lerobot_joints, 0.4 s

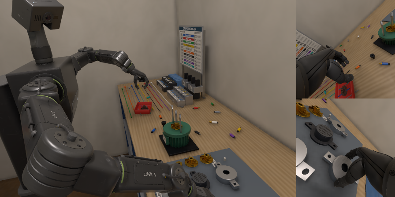R joints 84 75 -121 98 43 -24 57, 490 -410 33, 0 0 -100, 100 1 0, 70, tips 12 -2 105, 20 80 105, 5 80 105, -8 34 54, -18 33 49. L joints 106 78 -106 133 60 -67 62, 451 272 240, 0 0 -100, -100 0 0, 32, tips 12 -17 104, 20 -61 105, 5 -62 105, -8 -34 56, -18 -33 50. Torso joints 832. Base. Camera 285 -818 604, 17 91 -37, 97 -22 -9
{"right_j1.pos": 83.8, "right_j2.pos": 75.2, "right_j3.pos": -121.2, "right_j4.pos": 98.1, "right_j5.pos": 43.0, "right_j6.pos": -23.9, "right_j7.pos": 57.1, "right_grip.pos": 86, "right_thumb_x.pos": 12.3, "right_thumb_y.pos": -2.3, "right_thumb_z.pos": 104.6, "right_index_x.pos": 19.7, "right_index_y.pos": 79.7, "right_index_z.pos": 105.4, "right_middle_x.pos": 5.3, "right_middle_y.pos": 80.1, "right_middle_z.pos": 105.4, "right_ring_x.pos": -8.4, "right_ring_y.pos": 33.8, "right_ring_z.pos": 53.6, "right_little_x.pos": -17.8, "right_little_y.pos": 33.3, "right_little_z.pos": 48.5, "left_j1.pos": 106.1, "left_j2.pos": 77.9, "left_j3.pos": -106.3, "left_j4.pos": 133.0, "left_j5.pos": 59.9, "left_j6.pos": -67.4, "left_j7.pos": 62.2, "left_grip.pos": 39, "left_thumb_x.pos": 12.4, "left_thumb_y.pos": -17.2, "left_thumb_z.pos": 104.5, "left_index_x.pos": 20.2, "left_index_y.pos": -61.4, "left_index_z.pos": 105.0, "left_middle_x.pos": 4.8, "left_middle_y.pos": -61.7, "left_middle_z.pos": 105.4, "left_ring_x.pos": -8.3, "left_ring_y.pos": -33.8, "left_ring_z.pos": 55.6, "left_little_x.pos": -17.6, "left_little_y.pos": -32.9, "left_little_z.pos": 49.6, "t1.pos": 832.0, "forward.pos": 0.0, "left.pos": 0.0, "turn_left.pos": 0.0}

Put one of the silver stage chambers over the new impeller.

{"right_j1.pos": 84.8, "right_j2.pos": 75.7, "right_j3.pos": -121.3, "right_j4.pos": 98.9, "right_j5.pos": 44.2, "right_j6.pos": -24.7, "right_j7.pos": 55.8, "right_grip.pos": 67, "right_thumb_x.pos": 14.3, "right_thumb_y.pos": 27.7, "right_thumb_z.pos": 103.6, "right_index_x.pos": 18.7, "right_index_y.pos": 62.7, "right_index_z.pos": 105.4, "right_middle_x.pos": 5.3, "right_middle_y.pos": 67.1, "right_middle_z.pos": 104.4, "right_ring_x.pos": -8.3, "right_ring_y.pos": 33.5, "right_ring_z.pos": 50.4, "right_little_x.pos": -17.9, "right_little_y.pos": 34.5, "right_little_z.pos": 44.7, "left_j1.pos": 106.1, "left_j2.pos": 77.8, "left_j3.pos": -106.2, "left_j4.pos": 132.9, "left_j5.pos": 59.9, "left_j6.pos": -67.4, "left_j7.pos": 62.1, "left_grip.pos": 39, "left_thumb_x.pos": 12.5, "left_thumb_y.pos": -17.1, "left_thumb_z.pos": 104.5, "left_index_x.pos": 20.2, "left_index_y.pos": -60.5, "left_index_z.pos": 105.0, "left_middle_x.pos": 4.8, "left_middle_y.pos": -62.4, "left_middle_z.pos": 105.4, "left_ring_x.pos": -8.4, "left_ring_y.pos": -33.8, "left_ring_z.pos": 55.5, "left_little_x.pos": -18.1, "left_little_y.pos": -32.9, "left_little_z.pos": 49.2, "t1.pos": 831.9, "forward.pos": 0.0, "left.pos": -0.1, "turn_left.pos": 0.0}
